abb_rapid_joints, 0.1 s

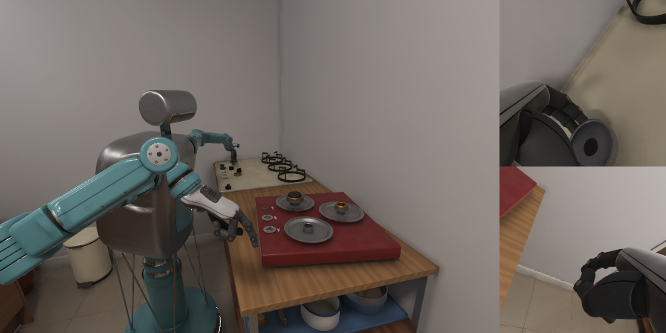R joints 124 102 -81 130 -97 85 -144, 403 -440 233, 0 0 -100, 99 -17 0, 0, tips 32 78 95, 29 110 121, 5 40 64. L joints 102 100 -107 47 79 -46 42, 233 885 49, 0 0 -100, -9 -100 0, 57, tips 15 -11 124, 21 -83 125, 4 -83 125. Torso joints 194. Base. Camera 500 -856 529, -8 95 -29, 100 7 -5
T_ROB_R: MoveAbsJ [124.0,102.1,-80.9,129.6,-96.8,85.4,-144.0], vmax, fine, tool0;
T_ROB_R: g_MoveTo 0.0;
T_ROB_R: Set_thumb [32.4,77.8,94.8];
T_ROB_R: Set_index [29.4,110.4,120.8];
T_ROB_R: Set_middle [5.3,39.9,64.0];
T_ROB_L: MoveAbsJ [102.2,100.5,-107.5,46.8,79.1,-45.8,41.8], vmax, fine, tool0;
T_ROB_L: g_MoveTo 57.3;
T_ROB_L: Set_thumb [15.4,-10.8,124.2];
T_ROB_L: Set_index [21.0,-83.3,125.3];
T_ROB_L: Set_middle [4.2,-82.9,125.2];
Set_torso [194.1];
Set_base [0.0,0.0,0.0];

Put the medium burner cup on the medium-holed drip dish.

T_ROB_R: MoveAbsJ [123.6,102.2,-81.5,129.7,-97.3,84.7,-143.9], vmax, fine, tool0;
T_ROB_R: Set_thumb [32.3,77.8,94.8];
T_ROB_R: Set_index [29.3,110.3,120.9];
T_ROB_R: Set_middle [5.3,39.9,63.9];
T_ROB_L: MoveAbsJ [107.0,107.6,-99.9,62.5,66.3,-55.3,45.8], vmax, fine, tool0;
T_ROB_L: g_MoveTo 42.7;
T_ROB_L: Set_thumb [16.2,-27.1,122.4];
T_ROB_L: Set_index [20.3,-72.3,124.5];
T_ROB_L: Set_middle [4.7,-76.0,124.3];
Set_torso [197.4];
Set_base [0.0,-0.2,0.0];
